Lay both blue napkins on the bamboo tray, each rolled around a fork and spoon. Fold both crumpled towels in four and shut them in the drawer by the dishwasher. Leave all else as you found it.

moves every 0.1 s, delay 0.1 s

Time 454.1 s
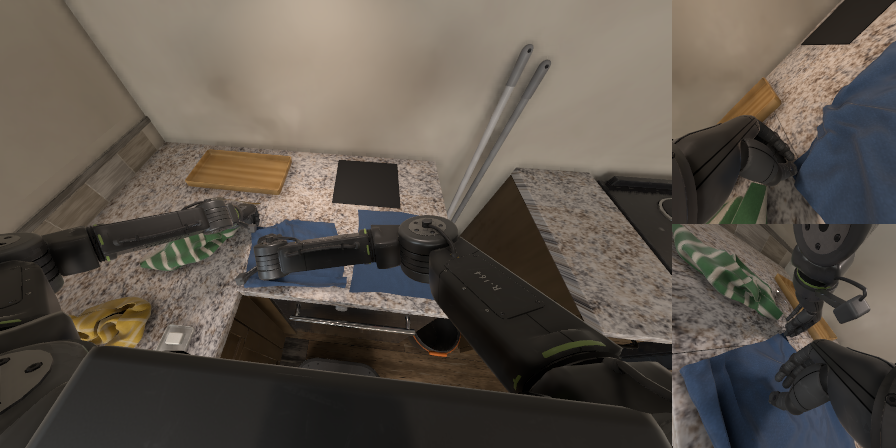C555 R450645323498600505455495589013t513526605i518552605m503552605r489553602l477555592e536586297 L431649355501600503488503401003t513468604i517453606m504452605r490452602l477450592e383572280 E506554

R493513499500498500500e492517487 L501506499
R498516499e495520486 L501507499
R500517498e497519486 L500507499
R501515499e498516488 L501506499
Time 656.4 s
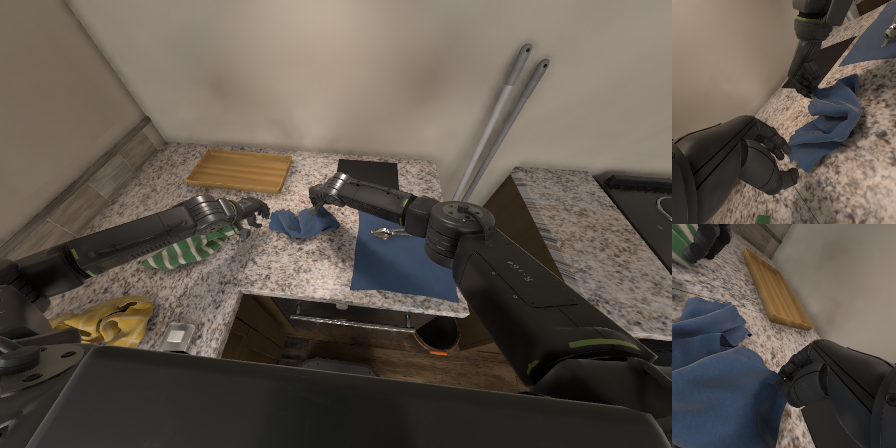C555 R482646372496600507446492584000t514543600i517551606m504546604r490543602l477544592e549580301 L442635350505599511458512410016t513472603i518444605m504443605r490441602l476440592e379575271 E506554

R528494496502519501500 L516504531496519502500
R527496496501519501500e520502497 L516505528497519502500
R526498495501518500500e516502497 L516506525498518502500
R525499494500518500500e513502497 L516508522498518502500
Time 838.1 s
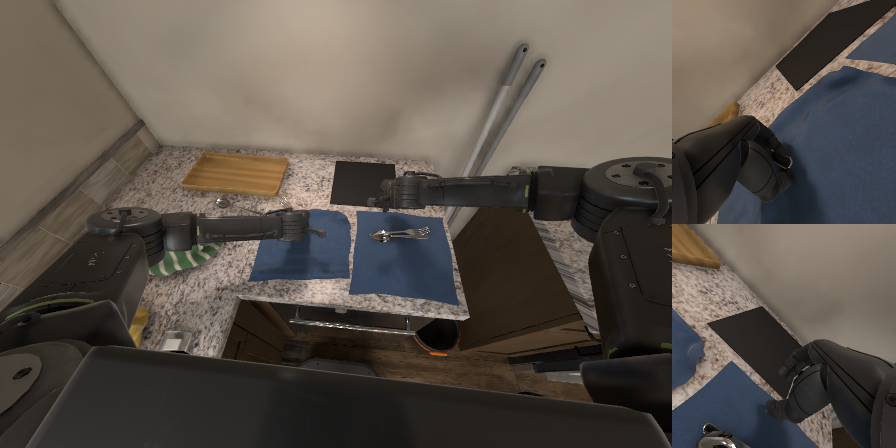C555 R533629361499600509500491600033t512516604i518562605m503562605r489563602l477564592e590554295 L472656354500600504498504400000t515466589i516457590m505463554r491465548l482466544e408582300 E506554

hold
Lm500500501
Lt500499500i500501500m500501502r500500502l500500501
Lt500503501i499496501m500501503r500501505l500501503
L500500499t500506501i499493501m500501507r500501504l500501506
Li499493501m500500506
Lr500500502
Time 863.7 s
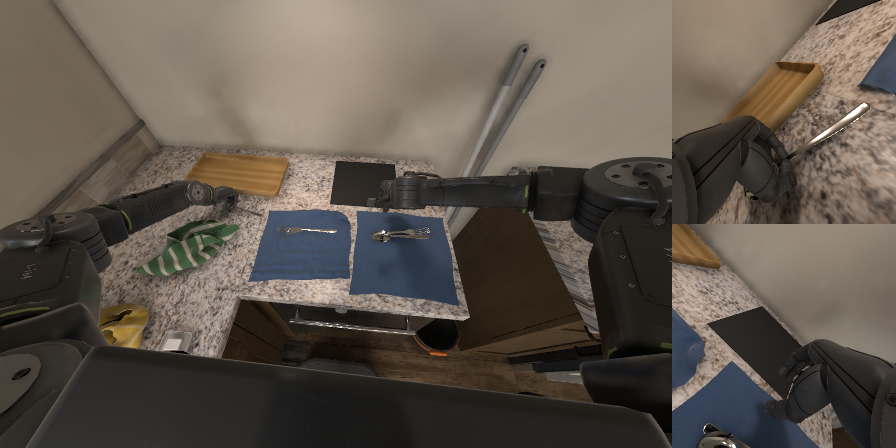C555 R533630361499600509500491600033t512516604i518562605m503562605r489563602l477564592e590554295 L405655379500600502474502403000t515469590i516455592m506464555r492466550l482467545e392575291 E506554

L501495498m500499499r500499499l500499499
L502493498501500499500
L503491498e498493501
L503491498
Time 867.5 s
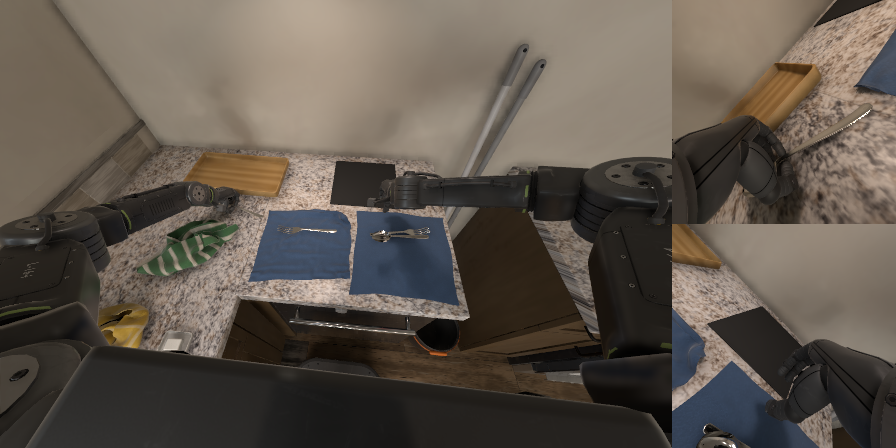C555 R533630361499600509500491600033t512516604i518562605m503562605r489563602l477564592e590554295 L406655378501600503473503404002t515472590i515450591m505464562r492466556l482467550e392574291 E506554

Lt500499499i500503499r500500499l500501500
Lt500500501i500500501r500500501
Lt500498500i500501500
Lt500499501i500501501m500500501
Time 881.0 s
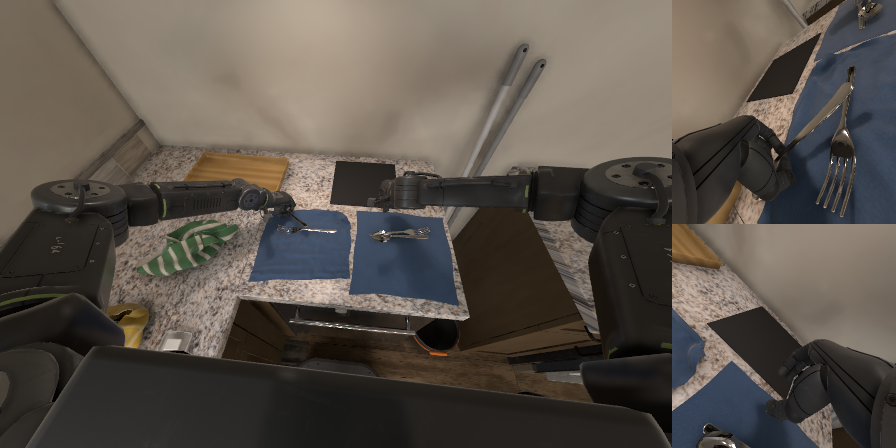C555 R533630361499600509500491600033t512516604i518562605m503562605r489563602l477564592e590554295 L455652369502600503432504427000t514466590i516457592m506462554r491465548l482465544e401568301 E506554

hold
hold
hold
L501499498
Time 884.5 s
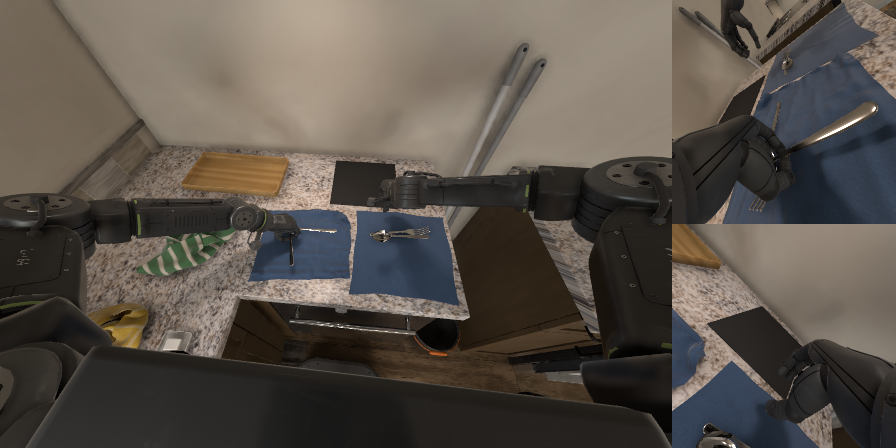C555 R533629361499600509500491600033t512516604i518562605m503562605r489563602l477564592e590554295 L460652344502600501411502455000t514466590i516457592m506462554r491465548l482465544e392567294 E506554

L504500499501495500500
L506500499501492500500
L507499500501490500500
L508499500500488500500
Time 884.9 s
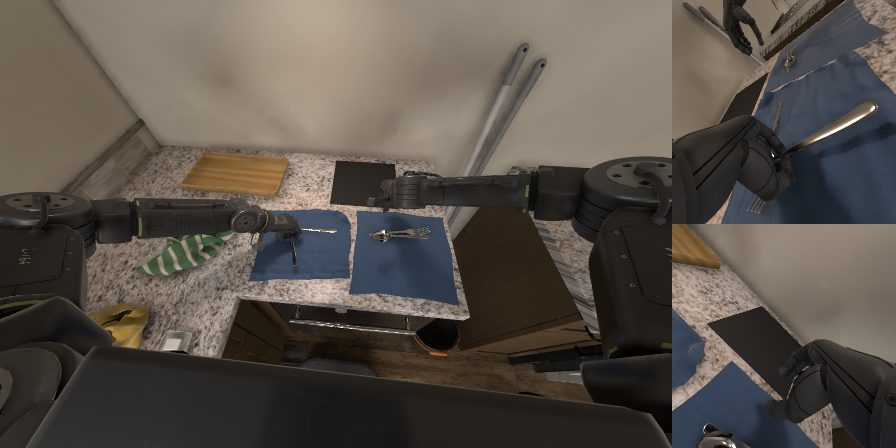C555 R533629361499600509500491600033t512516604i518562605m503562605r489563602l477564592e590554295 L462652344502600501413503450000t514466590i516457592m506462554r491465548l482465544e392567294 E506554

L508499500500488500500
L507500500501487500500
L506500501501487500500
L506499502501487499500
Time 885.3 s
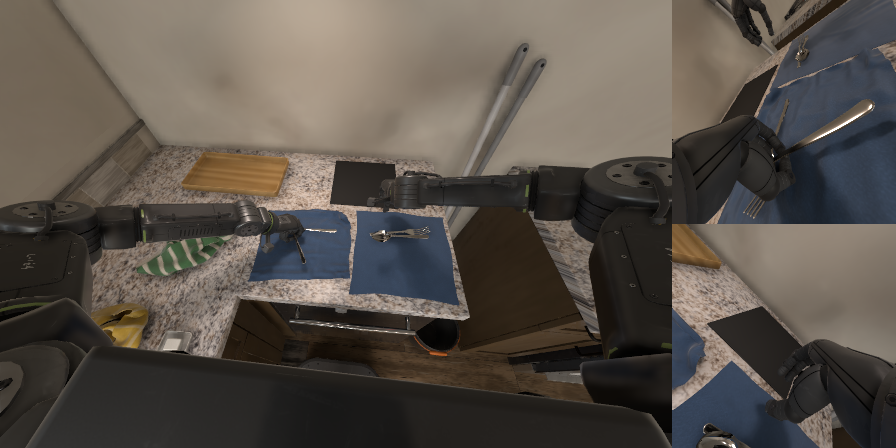C555 R533629361499600509500491600033t512516604i518562605m503562605r489563602l477564592e590554295 L464652344502600502421502438000t514466590i516457592m506462554r491465548l482465544e392570293 E506554

L506499503501487499500
L507499502501487500500
L507499502501487500500
L506499503501487500500
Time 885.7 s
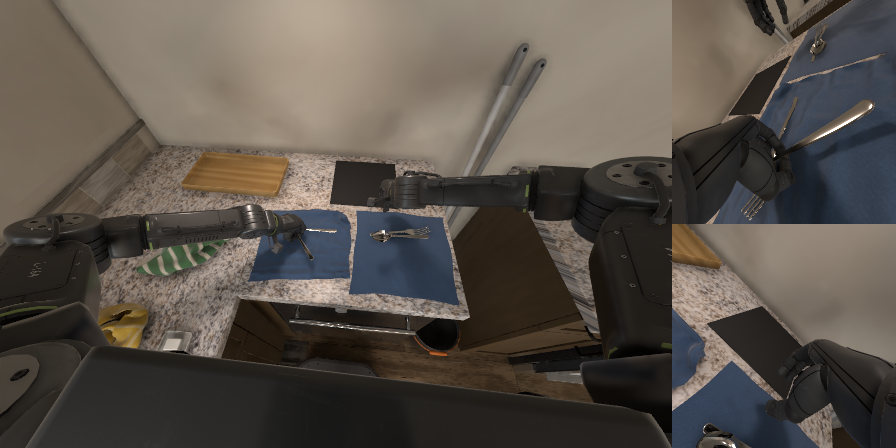C555 R533629361499600509500491600033t512516604i518562605m503562605r489563602l477564592e590554295 L466652345502600502431503427000t514466590i516457592m506462554r491465548l482465544e392575291 E506554

L505499503500487500500
L505500503500487500500
L505500503500488500500
L505500504501488500500
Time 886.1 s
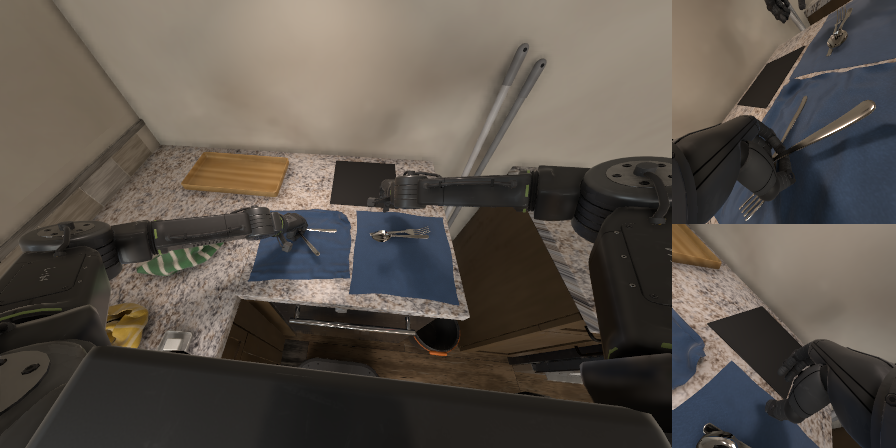C555 R533629361499600509500491600033t512516604i518562605m503562605r489563602l477564592e590554295 L467653347502600502443503418000t514466590i516457592m506462554r491465548l482465544e394579290 E506554

L505499504501488500500
L505499504501487500500
L504499504500487500500
L504499504500487500500
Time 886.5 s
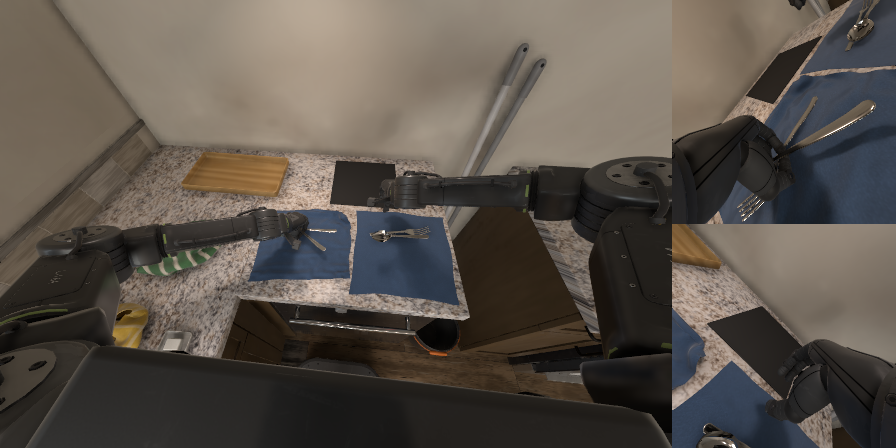C555 R533629361499600509500491600033t512516604i518562605m503562605r489563602l477564592e590554295 L469653348501600503455503411000t514466590i516457592m506462554r491465548l482465544e396583290 E506554

L503500504500487500500e510505505
L503500504500487500500
L503499505501488500500
L503499505501488500500
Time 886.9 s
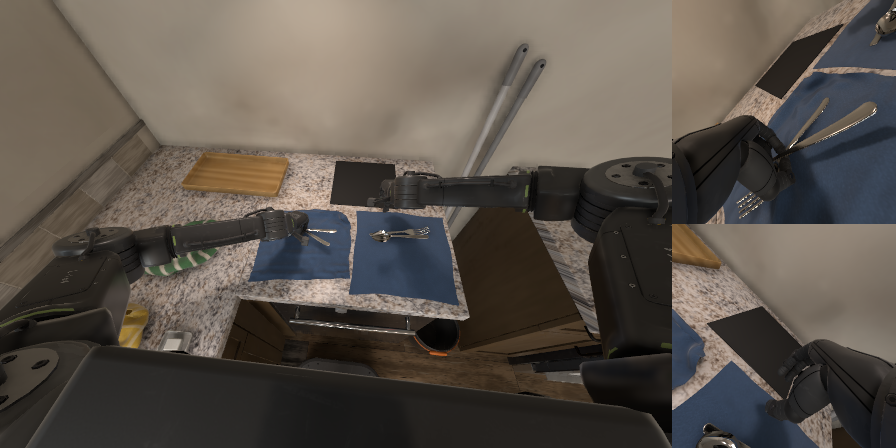C555 R533630361499600509500491600033t512516604i518562605m503562605r489563602l477564592e590554295 L470653350501600503469503405000t514466590i516457592m506462554r491465548l482465544e399585291 E506554

L502499506501487500500
L501500506500487500500
L501500505500487500500
L501500504500489500500
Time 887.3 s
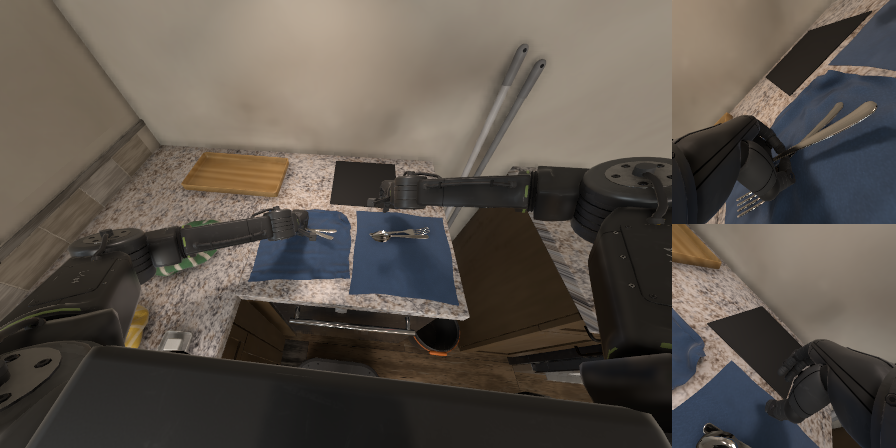C555 R533630361499600509500491600033t512516604i518562605m503562605r489563602l477564592e590554295 L470653352501600503484503401000t514466590i516457592m506462554r491465548l482465544e402587292 E506554

L501499504500490501500
L500499503500493501500
hold
L500499500501498500500
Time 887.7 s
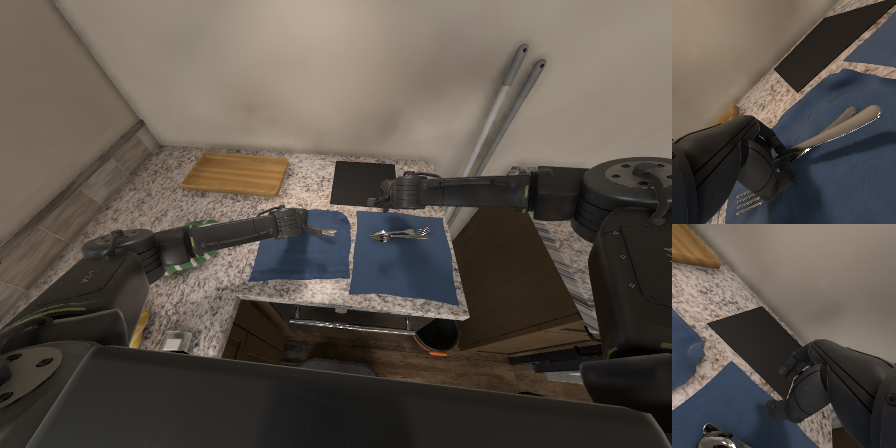C555 R533630361499600509500491600033t512516604i518562605m503562605r489563602l477564592e590554295 L470653354500600503494503400000t514466590i516457592m506462554r491465548l482465544e405589293 E506554

L500499499
hold
L500499499500500500500
hold
hold
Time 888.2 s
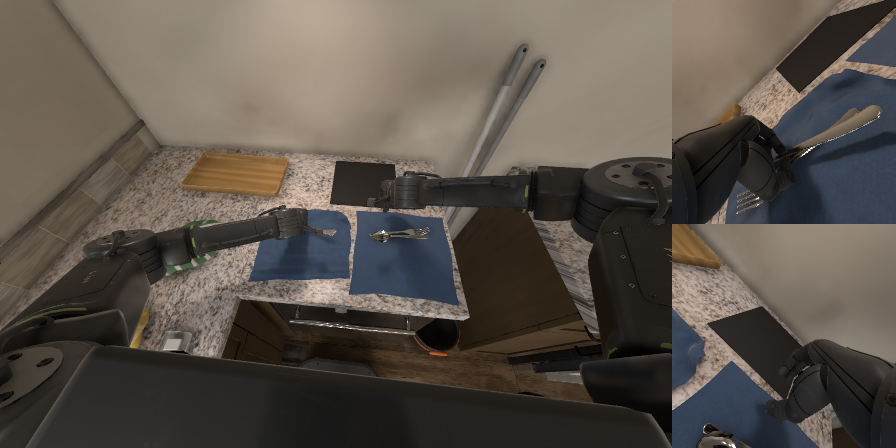C555 R533630361499600509500491600033t512516604i518562605m503562605r489563602l477564592e590554295 L470653354500600503495503400000t514466590i516457592m506462554r491465548l482465544e405590293 E506554

L500499499500499500500
L500499499500497500500
L500499499500495500500
L500499499500493500500
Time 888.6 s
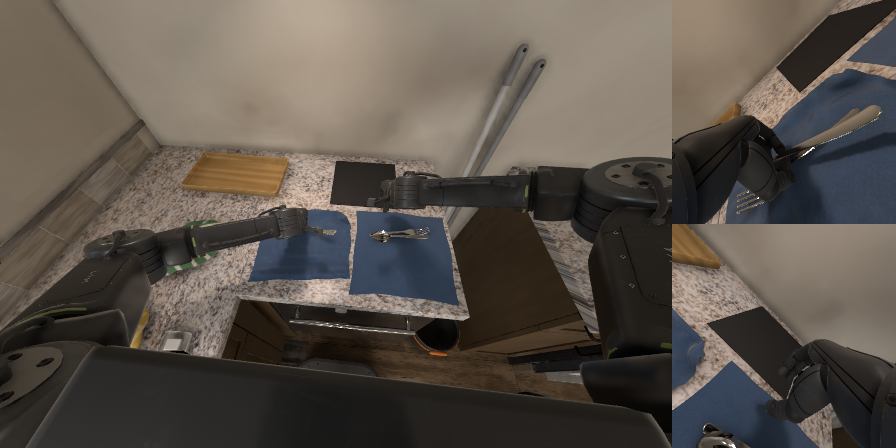C555 R533630361499600509500491600033t512516604i518562605m503562605r489563602l477564592e590554295 L470653354500600503497503400000t514466590i516457592m506462554r491465548l482465544e405590293 E506554

L500499499500492500500
L501499499500492500500
L501499499500492500500
L501500499500492500500
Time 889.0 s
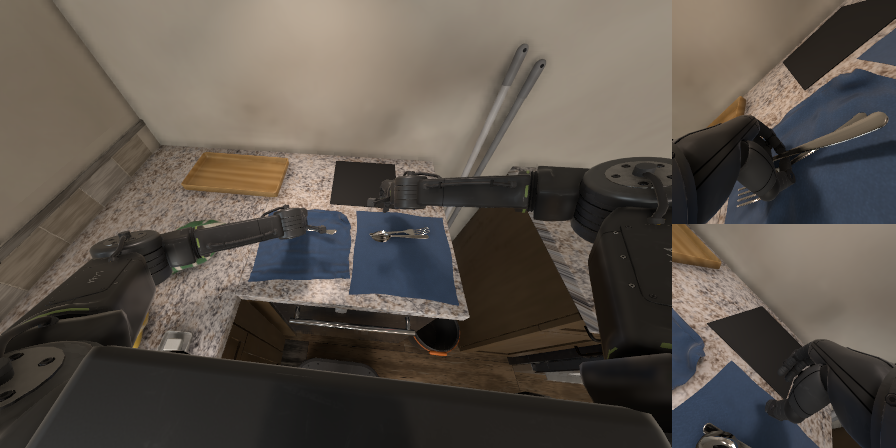C555 R533630361499600509500491600033t512516604i518562605m503562605r489563602l477564592e590554295 L470653354500600503506503400000t514466590i516457592m506462554r491465548l482465544e407591293 E506554

L500500499500492500500
L500499499501492500500
L500499499501492500500
L500499499500492500500
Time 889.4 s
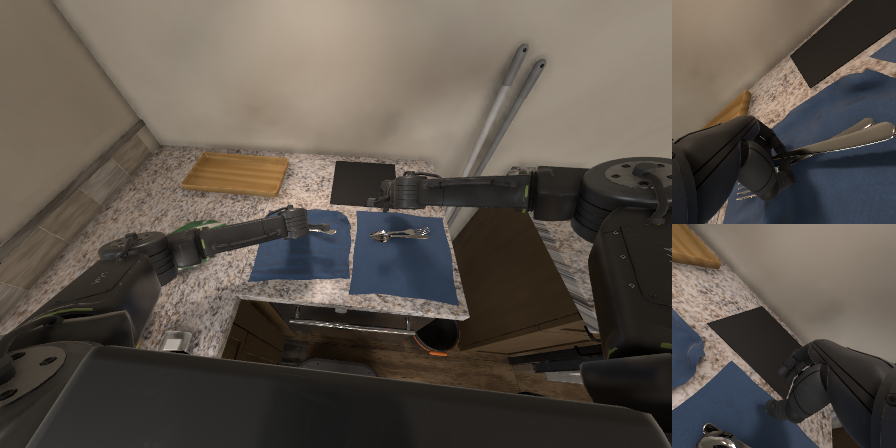C555 R533630361499600509500491600033t512516604i518562605m503562605r489563602l477564592e590554295 L470653354500600503515503401000t514466590i516457592m506462554r491465548l482465544e409592294 E506554

L500499500500491500500
L500499500500491500500
L501499500500491500500
L501499499500492500500
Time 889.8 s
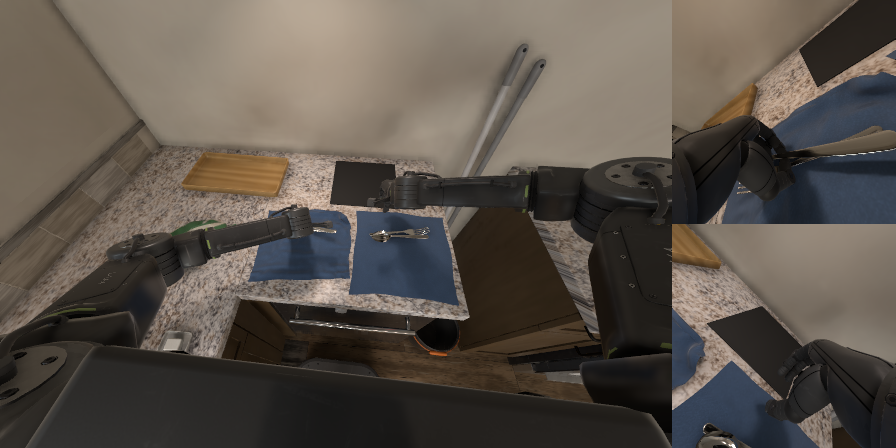C555 R533630361499600509500491600033t512516604i518562605m503562605r489563602l477564592e590554295 L470653355499600503525503403000t514466590i516457592m506462554r491465548l482465544e411594294 E506554

L500499499500493500500
L500499499500494501500
L500499499500495500500e505496506
L500499499500496500500e504491509
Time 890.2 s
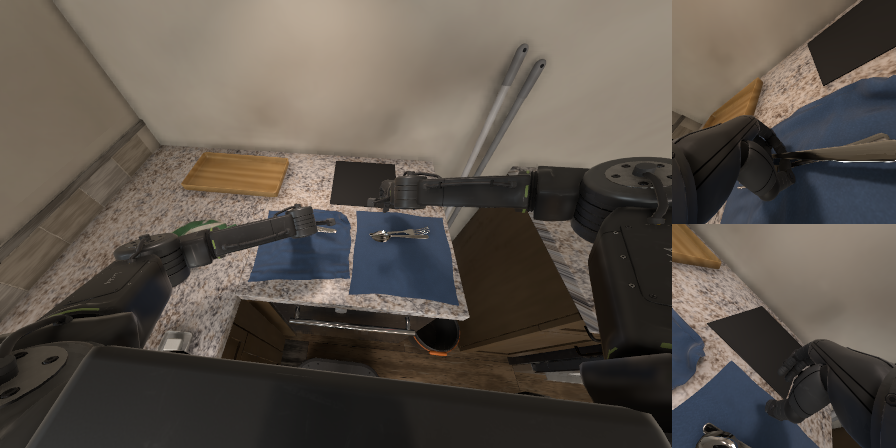C555 R533630361499600509500491600033t512516604i518562605m503562605r489563602l477564592e590554295 L471653355499600503533503406000t514466590i516457592m506462554r491465548l482465544e413595294 E506554

Le502491508
hold
L500499499
hold
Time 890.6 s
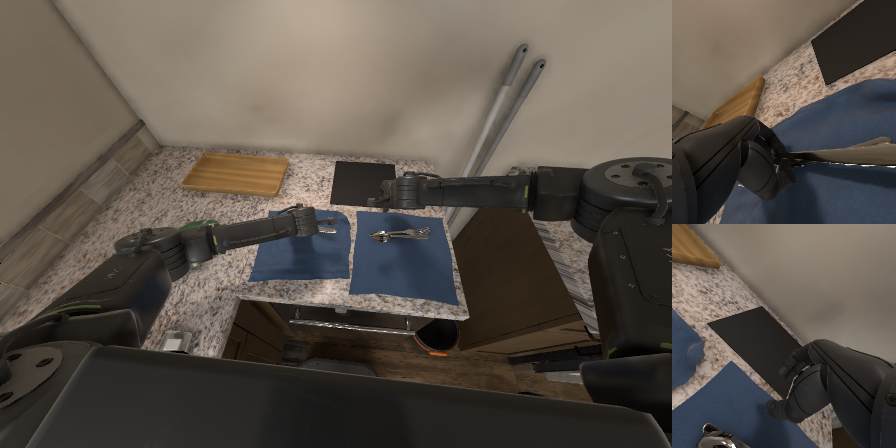C555 R533630361499600509500491600033t512516604i518562605m503562605r489563602l477564592e590554295 L470653355499600503536503407000t514466590i516457592m506462554r491465548l482465544e413592296 E506554

hold
hold
hold
L499500499
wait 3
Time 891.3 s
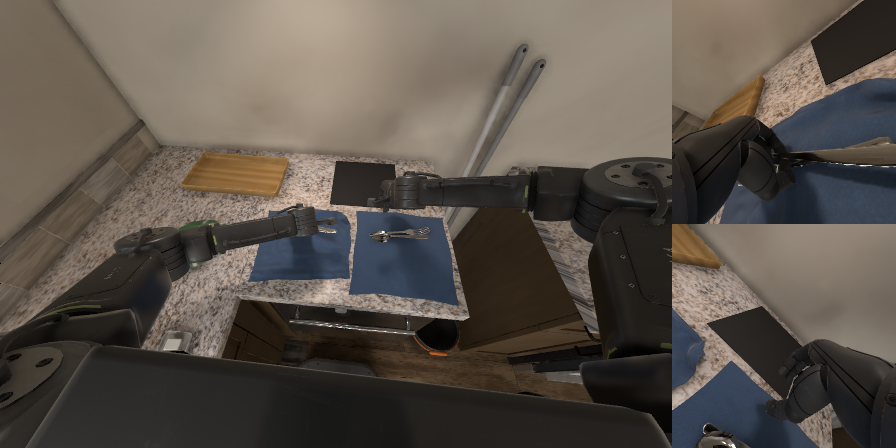C555 R533630361499600509500491600033t512516604i518562605m503562605r489563602l477564592e590554295 L470653355499600503535503407000t514466590i516457592m506462554r491465548l482465544e413592296 E506554

hold
L500499500500501500500
L500499501500502500500
L500499502500505500500
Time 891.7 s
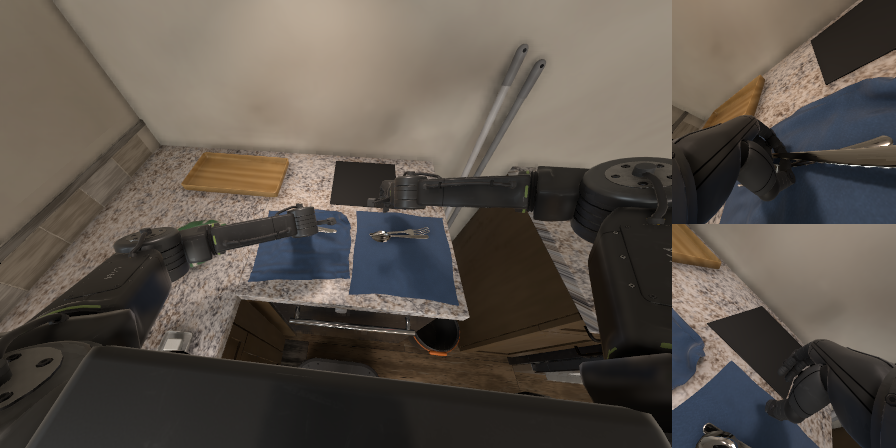C555 R533630361499600509500491600033t512516604i518562605m503562605r489563602l477564592e590554295 L470653355499600503535503406000t514466590i516457592m506462554r491465548l482465544e413592296 E506554

L500500502501506500500
L500500503501507500500
L500500503500508500500
L500500503500507500500
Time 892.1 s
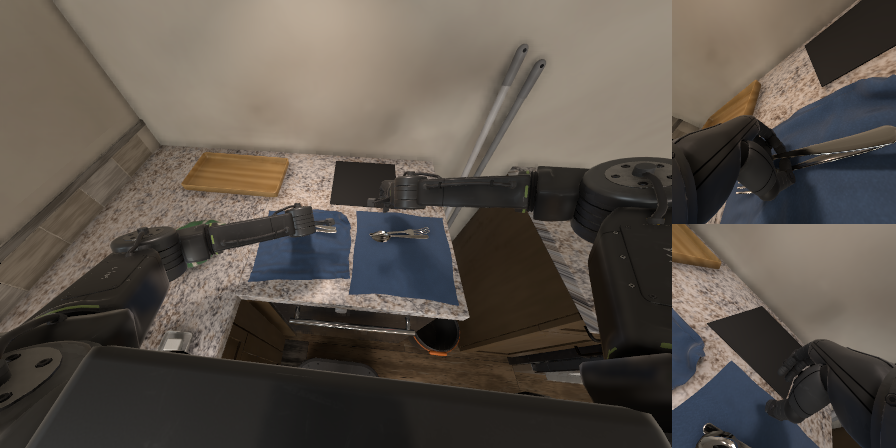C555 R533630361499600509500491600033t512516604i518562605m503562605r489563602l477564592e590554295 L470654356499600503529503404000t514466590i516457592m506462554r491465548l482465544e412592296 E506554

L500500503500507500500
L500500502500505500500
L500499501500504500500
L500499500
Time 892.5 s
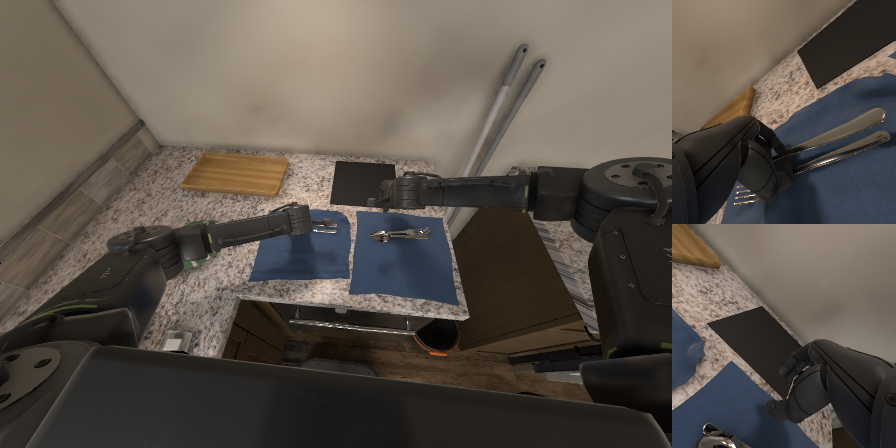C555 R533630361499600509500491600033t512516604i518562605m503562605r489563602l477564592e590554295 L471654357499600503521503402000t514466590i516457592m506462554r491465548l482465544e411591296 E506554

hold
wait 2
Lt500497499i500502499m500501502r500500501l500500501
Lt501500500i499498500m500501506r500501504l501501503
Lt500502500i499496500m500501507r501502504l501502505
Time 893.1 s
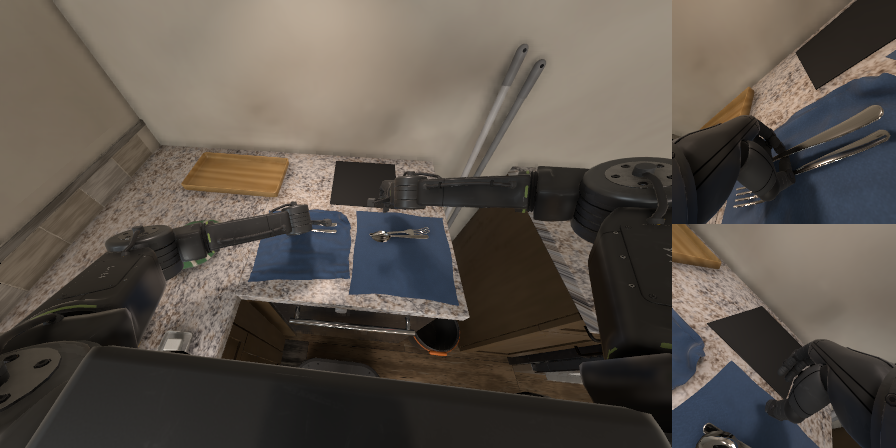C555 R533630361499600509500491600033t512516604i518562605m503562605r489563602l477564592e590554295 L470654357499600503520503402000t514466590i516457592m506462554r491465548l482465544e411591296 E506554

Lm500501504r500501505l500501503
Lm500501503r500500504
Lt500503500i500497500m500500502l500500501
Ll501501502
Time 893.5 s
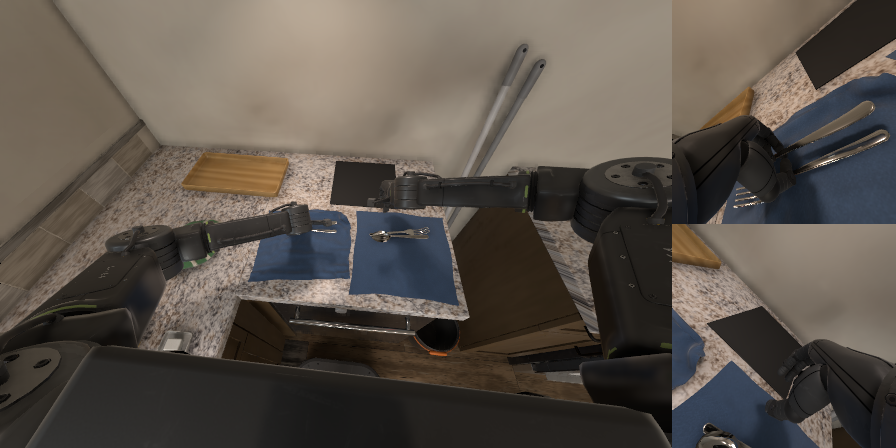C555 R533630361499600509500491600033t512516604i518562605m503562605r489563602l477564592e590554295 L470654357499600503520503402000t514467590i515453592m506464561r491466554l482467548e411591296 E506554

hold
hold
Lt500503501i499498500
hold
L501500499t500502500
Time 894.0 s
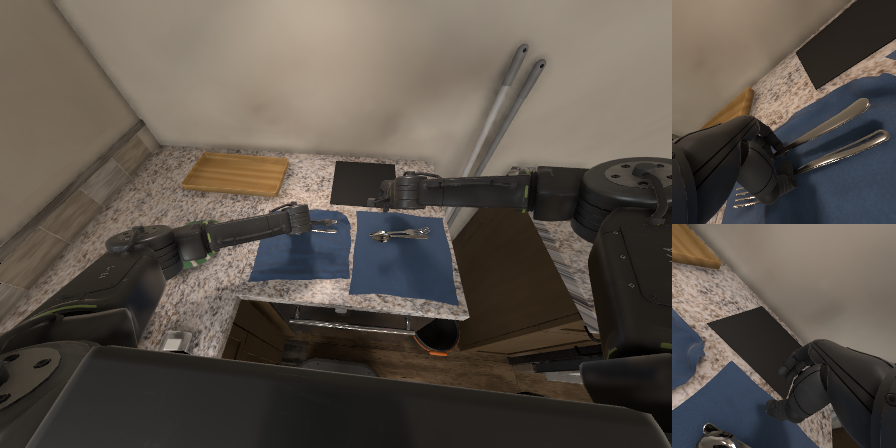C555 R533630361499600509500491600033t512516604i518562605m503562605r489563602l477564592e590554295 L471654357499600503520503402001t514470590i515450592m506464562r491466556l482468550e411591296 E506554

hold
Lt500502500i500498500
L500499499
Lt500502500
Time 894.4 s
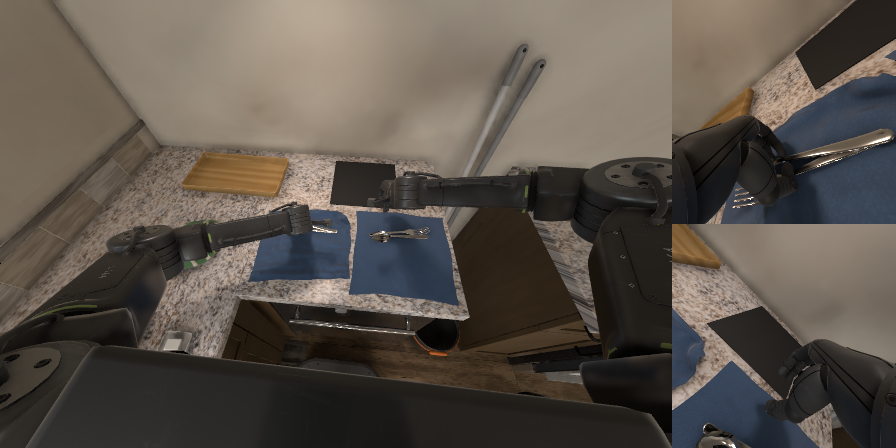C555 R533630361499600509500491600033t512516604i518562605m503562605r489563602l477564592e590554295 L471654357499600503520503402004t514472590i515448592m506464562r491466556l482468550e411591296 E506554

hold
Lt500502500i500498500
Lt500503500i499497500
Lt500502500i500498500
L500500499t500503500i500497500
hold
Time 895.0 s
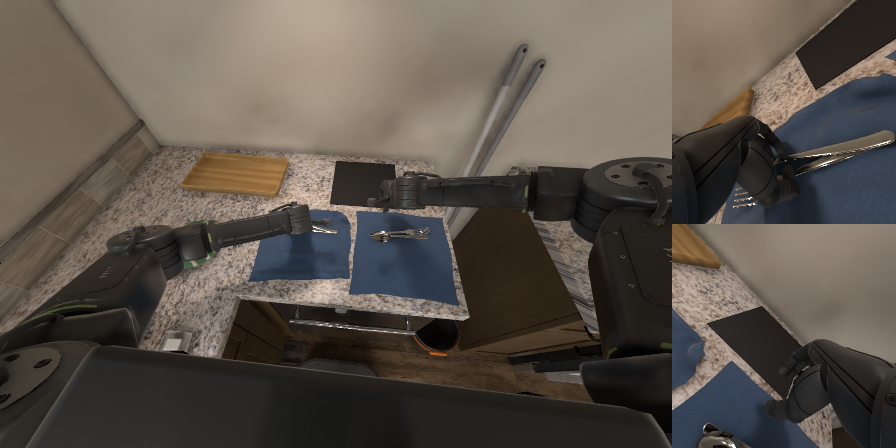C555 R533630361499600509500491600033t512516604i518562605m503562605r489563602l477564592e590554295 L471654357499600503520503402010t514476590i514445592m506464562r491466556l482468550e411591296 E506554

hold
Lt500502500
hold
hold
Li499499499
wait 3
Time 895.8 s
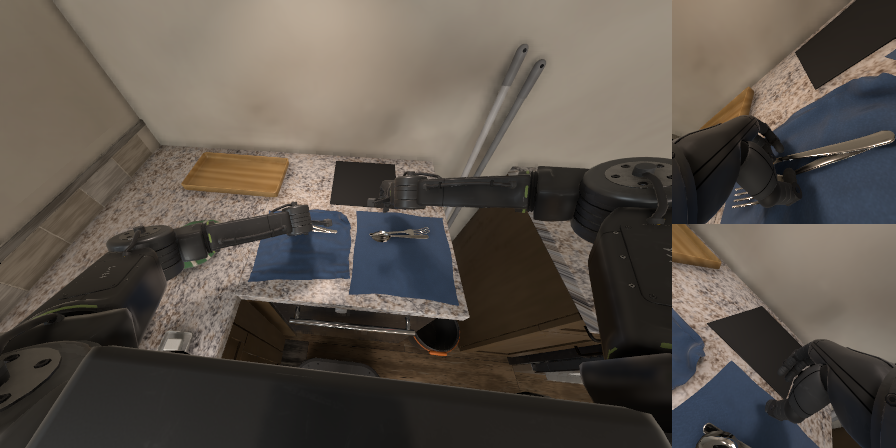C555 R533630361499600509500491600033t512516604i518562605m503562605r489563602l477564592e590554295 L471654357499600503520503402014t514479590i514442591m506464562r491466556l482468550e411591296 E506554

L500492499
L500484499500501500500t500501500i500499500
L500475500
L498470500500501500500t500503500i500497500e493486505
L493470503500503500500e488483504
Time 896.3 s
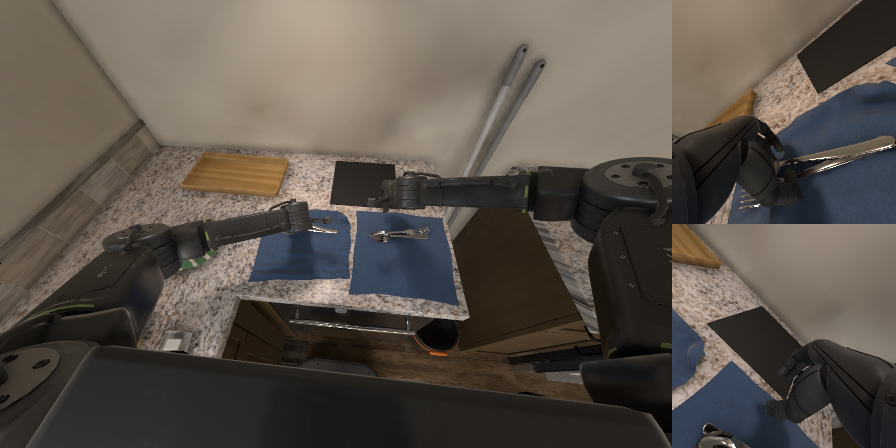C555 R533630361499600509500491600033t512516604i518562605m503562605r489563602l477564592e590554295 L471650358499600503519503402015t514480590i514441591m506464562r491466556l482468550e410590297 E506554

L486472505500506500500t500503500
L476476510500509500500t499506500i499495500
L468480512500511500500t499503500i499497500
L464486514500511500500t498507500i499493500
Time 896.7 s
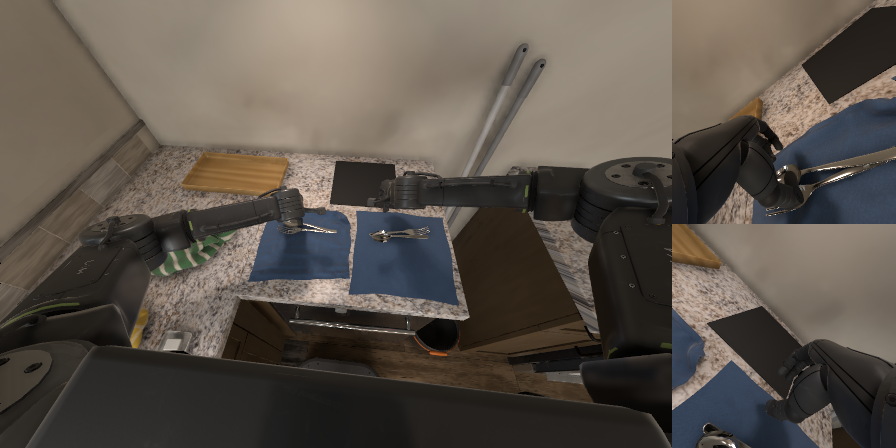C555 R533630361499600509500491600033t512516604i518562605m503562605r489563602l477564592e590554295 L467641359500600503514503401020t514484590i514438591m506464562r491466556l482468550e405584297 E506554

L463491513500510500500t500502500i500497500
L464495513500508500500t499507503i499493504
L465498512499507500500t500503501i500498500
L468499511499506500500t500507505i500493505
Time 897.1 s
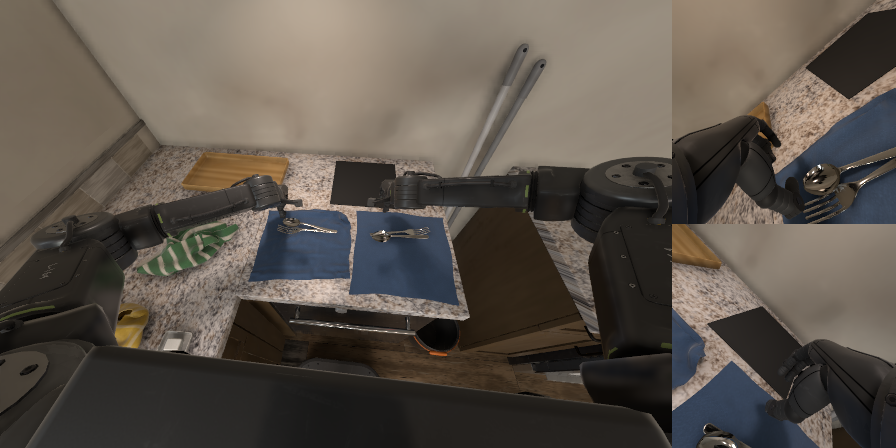C555 R533629361499600509500491600033t512516604i518562605m503562605r489563602l477564592e590554295 L455637364500600503502503400029t513489591i513432592m506464562r491466556l482468550e397578293 E506554

L471499510499505500500t500504503i500497503
L476499508499503500500t500504505i500494506e493491497
L482499506t500502503
Lt500502503i500498502
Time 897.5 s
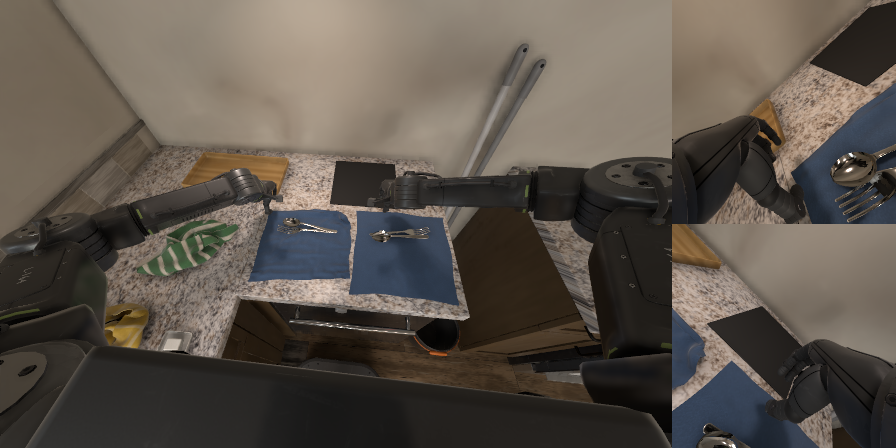C555 R533630361499600509500491600033t512516604i518562605m503562605r489563602l477564592e590554295 L445637368500600502496502400038t513495596i513425597m506464562r491466556l482468550e392575291 E506554

hold
hold
hold
hold
hold
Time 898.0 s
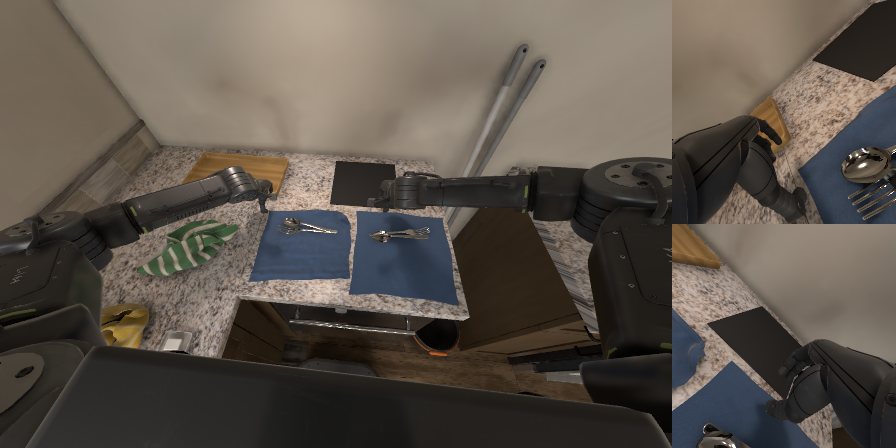C555 R533630361499600509500491600033t512516604i518562605m503562605r489563602l477564592e590554295 L442637369500600501496501400041t513497599i513423599m506464562r491466556l482468550e392574290 E506554

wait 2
Lt500501500i500500501m500500501
Lt500503502i501497503m499499510r500501504l500500501
Lt501508504i503492505m498490527r500499521l501503510
Lt501510504i504490504m498466539r498477542l499492532
Lt502510503i504492502m499450532r497453542l496465540
Lt501505501m500463517r497452526l493443524
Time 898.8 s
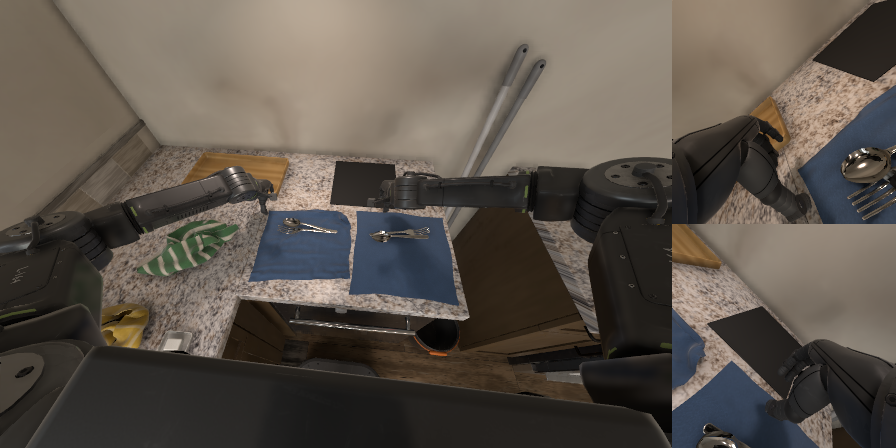C555 R533630361499600509500491600033t512516604i518562605m503562605r489563602l477564592e590554295 L442637369500600501496501400058t513505602i515415604m504455589r491465578l483470562e392574290 E506554

Lt499502500m500478502r500467506l492452505
Lm500490499r501483498l498475494
Lr501490498l500493496
Ll501497498
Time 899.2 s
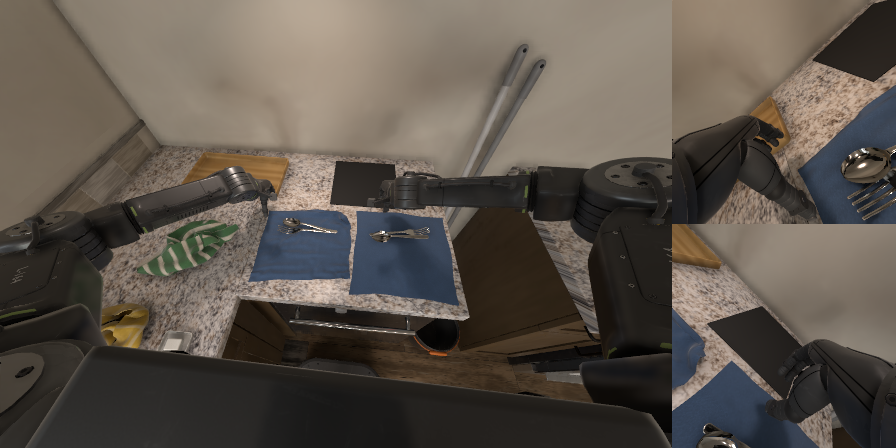C555 R533630361499600509500491600033t512516604i518562605m503562605r489563602l477564592e590554295 L442637369500600501496501400081t513510603i518411604m503414605r489416603l475415587e392574290 E506554

Ll501499500
R498500499 Lt500499500i500502500m500501500r500502500l501502501
R494501500499500500500 L501500498500501500500r500502500l500501501
R488503501498500500500 Lt500495501i500504501m500505500r500505500l500503502
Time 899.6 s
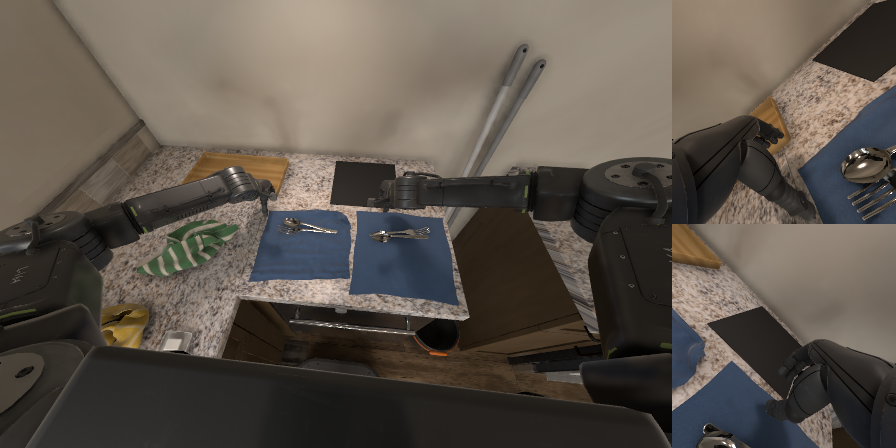C555 R533630361499600509500491600033t512516604i518562605m503562605r489563602l477564592e590554295 L442637369500600501496501400081t513510603i518412605m503411605r490410602l477413586e392574290 E506554

R482506502496500500500 L501501498t500492502i500504501m500502500r500504500
R478508502496500500500 L501502499t500482502i500509502m500504500r500507500l500504502
R475510502496500500500 L501503499t500495500i500505500m500504500r500504500
R475511501496500500500 L501504498t500498499i500504499m500505500r500505500l500504502
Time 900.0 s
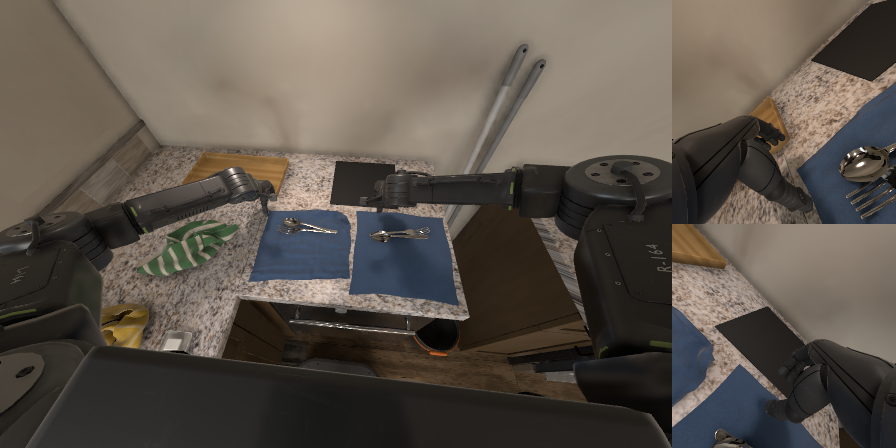C555 R528632362500600506500494600033t512516604i518562605m503562605r489563602l477564592e585555298 L443638369500600501495501400073t513501605i517418606m503414605r490416602l477416588e392575290 E506554

R475512502 L501505498t499501499i500502499m500505500r500505500l500503501
R476513501498500500500e473509510 L501506498t499496500i500504500m500509500r500505500l500503501
R475514501 L501506498t500494500i500506500m500505500r500505500l500503501
R474514501 L502508498t500495500i500506500m500509500r500509500l500507502
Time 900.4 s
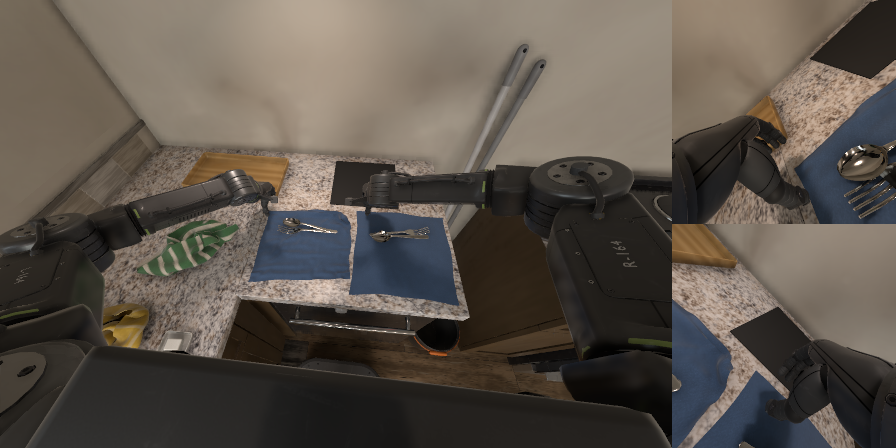C555 R519636363500600502500498600033t512516604i518562605m503562605r489563602l477564592e577559301 L443640369500600501495501400063t512497605i517423605m503421605r490423602l477421590e392575290 E506554

R472516501 L502510498t500496500i500505500m500505500r500505500l500509501
R472517501500500500500 L502513498t500492500i500506500m500510500r500508500
R473519501 L502516498t500496500i500505500m500505500l500505500
R478521500m500499500 L502518498500501500500t500496500i500505500m500505500r500505500l500506500
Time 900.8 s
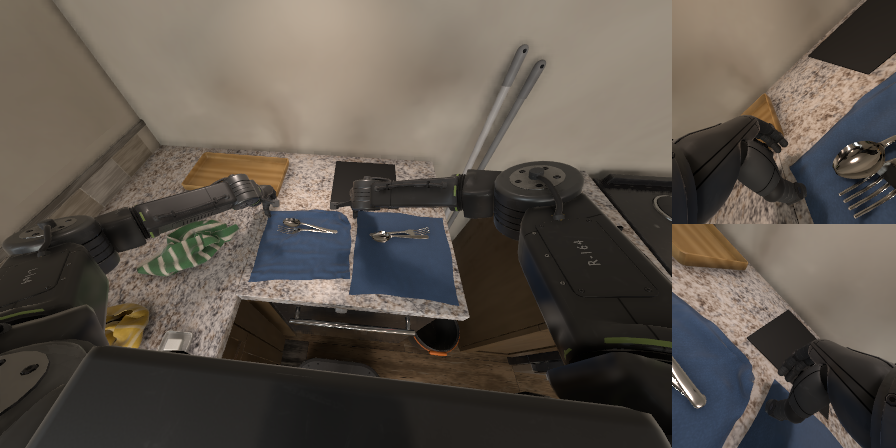C555 R510641364500600501500499600033t512516604i518562605m503562605r489563602l477564592e568563304 L443643368500600501495501400048t512491605i517430605m504430605r490430602l477430592e393577290 E506554

R485522500e477516501 L502519498t500497500i500505500m500505500r500505500
R492520500t500501500i500499500r500499500 L501518498t500496500i500505500
R497518499 L501515498t500496500
R499513499 L501511499t501492499i500504500m500502500
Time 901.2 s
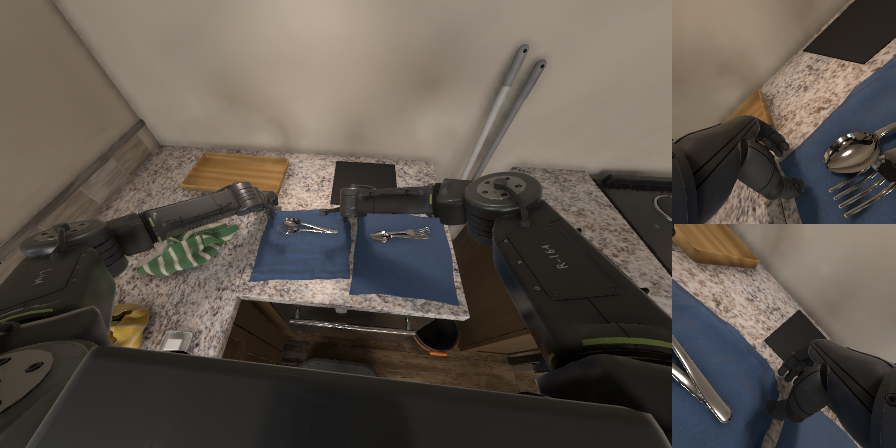C555 R504649364500600501500499600033t512516604i518562605m503562605r489562602l477564592e561568304 L444650368500600501494501400037t513486605i517436605m504437605r490437602l477436592e395580290 E506554

Lt501482496i500509498m500505499
Lt500497500i500502500m500501500
Lt499505501i500498500m500499500
hold
